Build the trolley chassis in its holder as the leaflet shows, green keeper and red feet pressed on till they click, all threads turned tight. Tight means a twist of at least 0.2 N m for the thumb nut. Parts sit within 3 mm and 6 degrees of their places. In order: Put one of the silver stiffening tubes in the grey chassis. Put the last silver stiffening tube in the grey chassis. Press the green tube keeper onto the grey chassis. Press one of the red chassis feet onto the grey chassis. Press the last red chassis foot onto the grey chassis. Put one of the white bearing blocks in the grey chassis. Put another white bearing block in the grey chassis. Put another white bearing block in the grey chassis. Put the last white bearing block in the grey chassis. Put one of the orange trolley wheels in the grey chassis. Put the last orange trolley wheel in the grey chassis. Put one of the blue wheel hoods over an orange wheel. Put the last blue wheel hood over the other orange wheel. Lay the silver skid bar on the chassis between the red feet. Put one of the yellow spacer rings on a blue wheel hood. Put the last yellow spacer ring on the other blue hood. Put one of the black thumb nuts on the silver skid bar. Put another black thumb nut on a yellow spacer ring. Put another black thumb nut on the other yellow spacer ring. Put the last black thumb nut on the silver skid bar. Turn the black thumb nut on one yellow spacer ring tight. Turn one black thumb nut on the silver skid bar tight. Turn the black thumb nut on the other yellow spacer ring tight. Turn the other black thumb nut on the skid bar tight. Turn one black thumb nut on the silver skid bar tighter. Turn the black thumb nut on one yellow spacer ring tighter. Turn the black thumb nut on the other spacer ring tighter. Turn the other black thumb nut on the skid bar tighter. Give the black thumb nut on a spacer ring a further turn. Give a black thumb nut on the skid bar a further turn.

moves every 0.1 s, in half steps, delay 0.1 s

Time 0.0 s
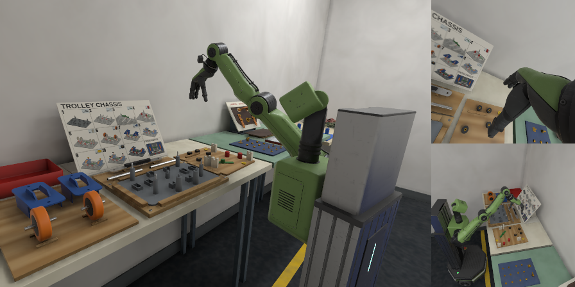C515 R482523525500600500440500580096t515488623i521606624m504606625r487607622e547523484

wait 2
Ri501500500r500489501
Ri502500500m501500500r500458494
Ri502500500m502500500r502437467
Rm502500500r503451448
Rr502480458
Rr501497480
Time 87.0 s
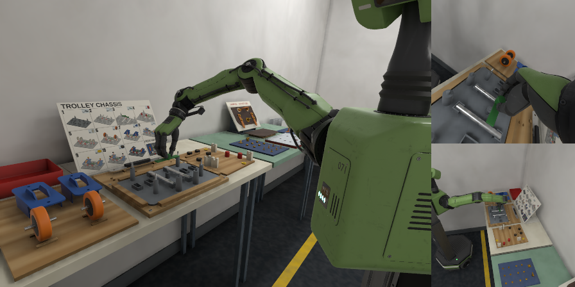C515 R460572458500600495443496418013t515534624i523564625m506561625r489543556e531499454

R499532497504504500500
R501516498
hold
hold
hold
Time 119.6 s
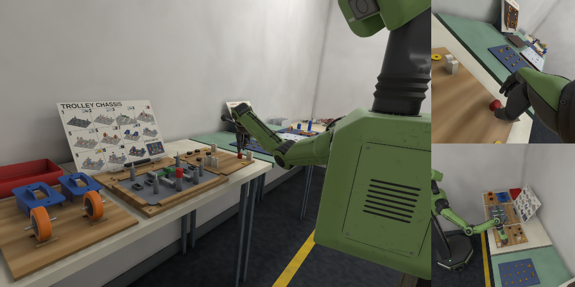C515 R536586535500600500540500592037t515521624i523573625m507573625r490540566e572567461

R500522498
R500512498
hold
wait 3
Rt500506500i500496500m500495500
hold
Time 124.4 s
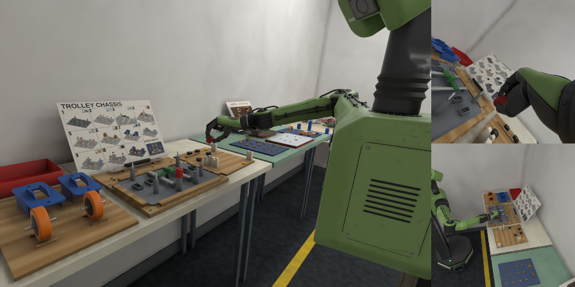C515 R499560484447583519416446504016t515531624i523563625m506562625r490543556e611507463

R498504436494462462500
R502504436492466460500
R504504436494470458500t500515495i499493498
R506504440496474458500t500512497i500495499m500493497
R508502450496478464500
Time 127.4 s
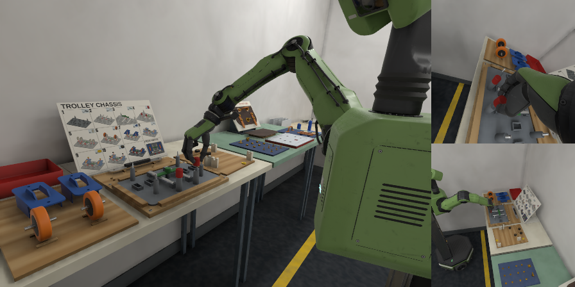C515 R487570447501600499412500453016t515531625i524563625m506562625r490543556e564479451

hold
Rt502512497i498495499
hold
hold
hold
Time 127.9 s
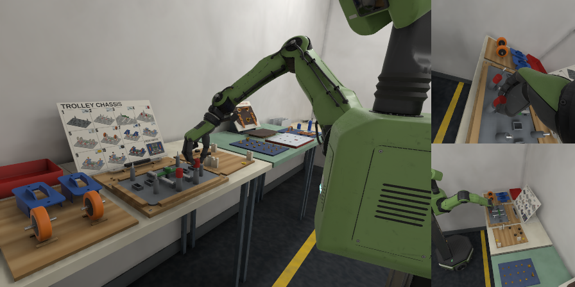C515 R487570447501600500412500453016t516531625i523563626m506562625r490543556e564479451

hold
hold
R500502500500502500500t500512497
R500504500
R502508500500502500500
R502508500
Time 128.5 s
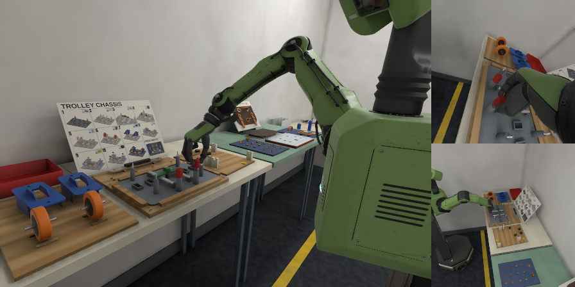C515 R487571447500600500411500454016t516531625i523563626m506562625r490543556e564479452

R500508500500502500500
R500508498
R500506498500502500500
Rt499512496
hold
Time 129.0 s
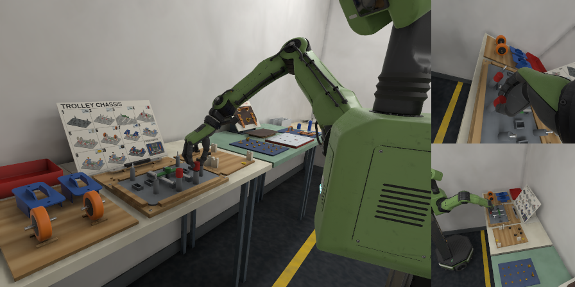C515 R487573447500600499410500456016t515531625i523563626m506562625r490543556e564480452

hold
R500504500500502500500t500519494i499492497m500490495
R500512500500504500500t501523492i499489496m499488494
R500516500500506500500t502524491
R500516500502506500500
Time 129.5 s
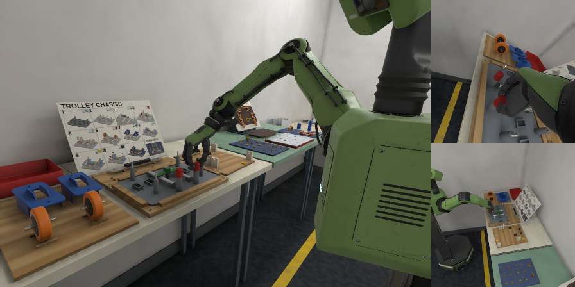C515 R487574447500600500409500458015t514531624i523562625m506561624r490543556e563480453

R500520500502504500500t502527489i498489496m500487494
R500524500500504500500t503530488i498488496m500486494
Rt505534485i498485494
R502522502i498486495
hold
hold
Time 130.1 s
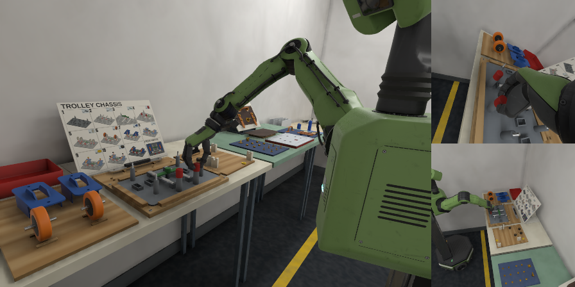C515 R487575447499600501408500461014t514531624i523561624m506560623r490543556e563481453

hold
hold
hold
hold
hold
hold
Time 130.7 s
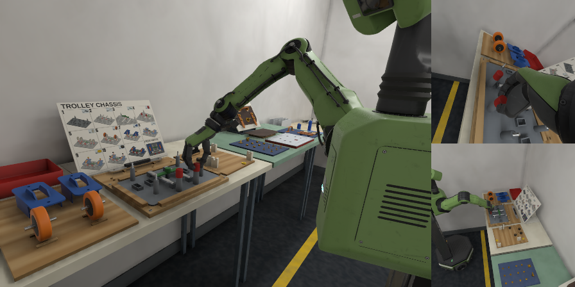C515 R487575447499600501408500461014t514531624i523561624m506560623r490543556e563481453

hold
hold
R500512502498498498500
R500504502498494498500
R500496502498492500500
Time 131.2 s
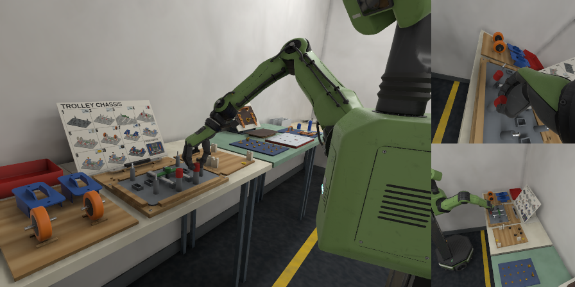C515 R487575447500600500408500460015t515531624i523561625m506560624r490543556e563480452

R502490500498494500500
R500490500500496500500
hold
hold
hold
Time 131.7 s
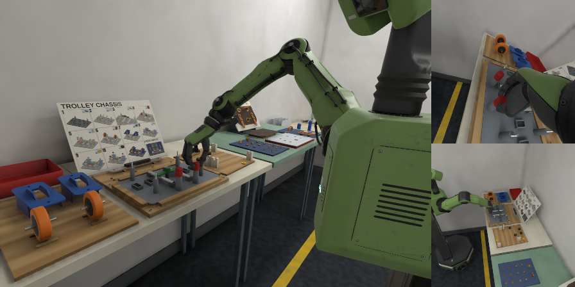C515 R487574447500600500410500456015t515532624i523562625m506561624r490543556e564480452

Rt503533486i498484494m499485493
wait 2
R500502498t501517494i498492497m500492497
R500504498500502500500t500499500i499500500m501500500
Rt500498500i500501500m500501500
R500494500t500498500i500503500m500503500
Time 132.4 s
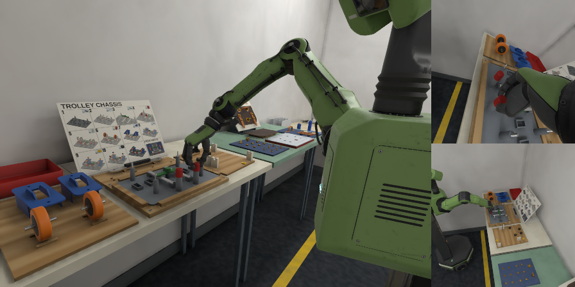C515 R487574447500600500410500457018t515530625i524563625m506562625r490543556e563480452

R500470502496494499500t500498500i500504500m500504500
R503446508492488501500t500492500i500507500m500508500r500499502
R513446536488484502500r500499505
R526464569484482502500t500495500r500499505
R535484590483484504500m500502500r500499506
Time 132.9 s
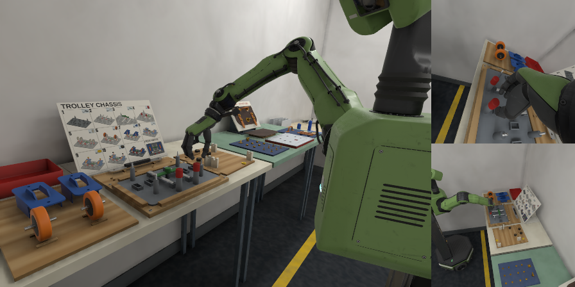C515 R489564452499600493414496449033t515522625i524571625m506570625r490542559e569483455

R543496595487486506500r500499505
R547498592491486507500r500499504
R552496586495488507500
R554498587497490508500
R556500587501492508500
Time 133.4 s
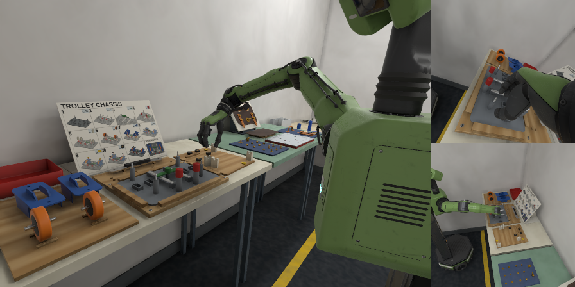C515 R502562477494598482422484439035t515521625i524571625m506572625r490540565e576496463

R556500585505494509500
R559500581507496509500
R561502578511496510500
R563506578513498510500
R566508576515500506500
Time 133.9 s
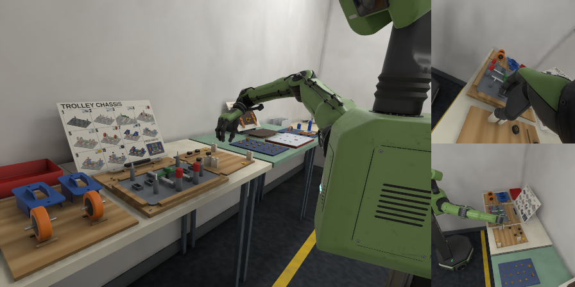C515 R518562499484598487427480435035t515521625i524571625m506572625r490540566e580505467

R568508575518500505500
R569510571520502505500
R571512569522502503500
R571514567524502501500
R570520563526504500500
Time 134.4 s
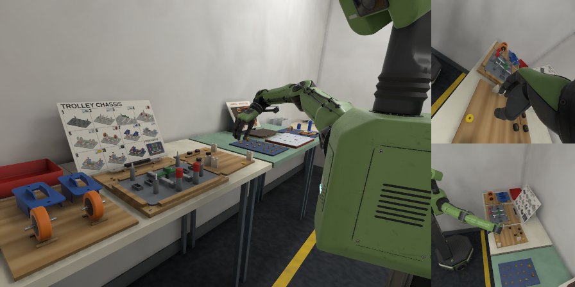C515 R538564519479598505427488433035t515521625i524571625m506572625r490540566e583513469

R556538549523504497500
R538554532517502496500
R518556517510502497500
R505544505
R500524500
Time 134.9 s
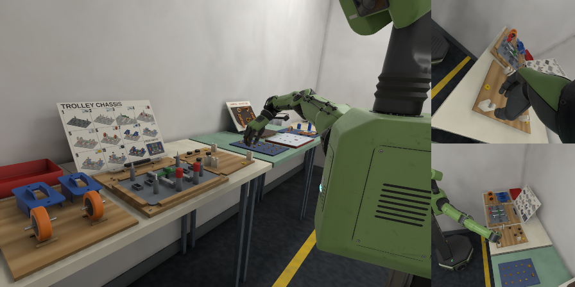C515 R549576529480596520425498434035t515521625i524571625m506572625r490540566e586519470

hold
hold
R500500500
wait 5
R498500500
hold
hold
hold
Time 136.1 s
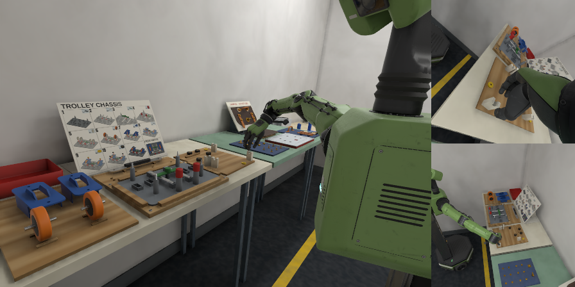C515 R549578529481596520425499434035t515521625i524571625m506572625r490540566e586520470

R496516499500502500500t500502500i500499500
R494532499500504498500t501510498i499495499m500496499r500500499
R496534499502502500500t500504500i500497500m500497500r500500501
R498526500t500507499i500497500m500497500r499500500
R500520498502500502500t501516495i499492498m500493498r500500498e508506501
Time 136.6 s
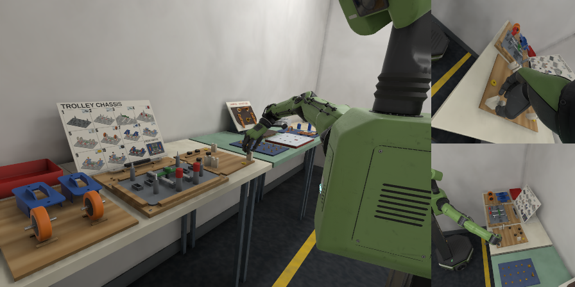C515 R548585529481596522424500435025t515528624i524568625m506569625r490540566e587522470

R500516498502502500500t500502500i500498500m500499500r501500500
R500510498t499493502i500502501r500500501
Rt499488503i501505501
Rt500494501r500500501
Rt500498500i500501500
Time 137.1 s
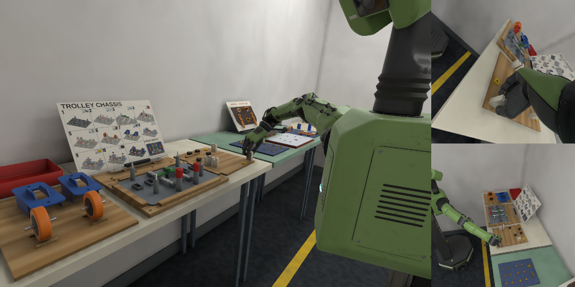C515 R548587529481596523424500436027t515526624i524568625m506567625r490540566e588522470

R500498500
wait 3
Rt500505500i500495500m500496501
hold
Rt500505500i500495500m500496500
Rt500504500i500495500m500494500
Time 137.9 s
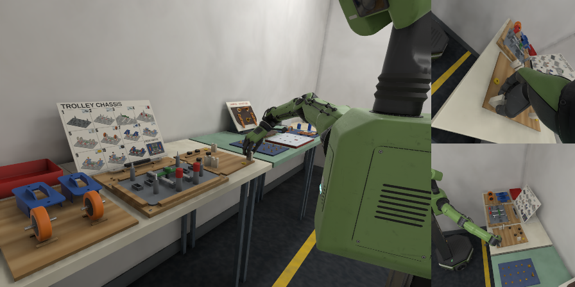C515 R548587529481596523424500436018t515530624i524563625m506564625r490540566e588522470

Rt500504500i500495500
Rt500504500i500495500m500495500
Rt500499500i500495500m500494500
Rt500504499i500498499m500498499
Rt501512496i499496498m500496497r500500497
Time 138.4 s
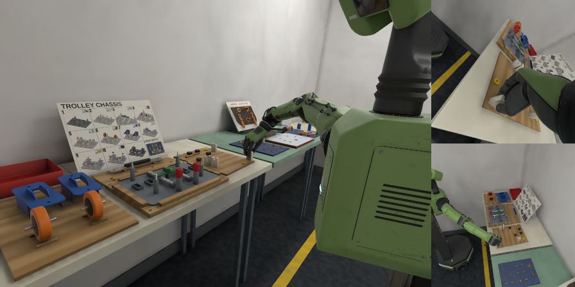C515 R548587529481596523424500436011t515531625i524557626m506557626r490540566e588522470

Rt502519493i499495497m500495496
R500486500500498500500t502518494i498493498m500493497r500500497
R500462500498496502500t501516495i498491497m500492497r500500497
R500436500498494502500m499491496r500500497
R500414500496494501500r500500497
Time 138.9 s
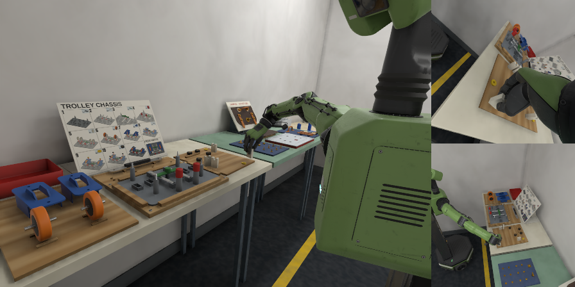C515 R548577529479596521426498433009t516534624i523559625m506558625r490540561e586520470

R487406490494494501500r500500497
R467408477492492503500
R445430464491490505500m500492497r500501498
R427462449489488506500
R420488442487488506500
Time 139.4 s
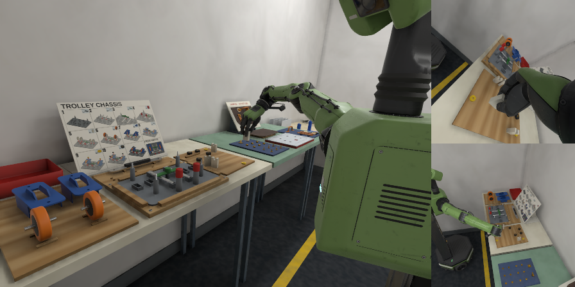C515 R536559522475596512431491428009t515534624i523558625m506558626r490541558e581511468

R424500438489488504500m500492496r500501499
R437504444492490503500
R452504457494494501500
R470504471r499501499
hold
